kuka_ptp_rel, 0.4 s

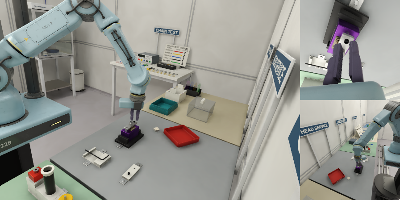R joints -60 47 -24 103 19 42 59, 435 358 102, 0 0 -100, 78 62 0, 12. Torso joints 576. Camera 824 -240 498, -44 81 -39, 85 51 10

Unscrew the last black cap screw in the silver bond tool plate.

PTP_REL {A1 -8.17, A2 3.90, A3 -13.26, A4 0.72, A5 13.50, A6 6.09, A7 35.75}
GRIP(11.6)
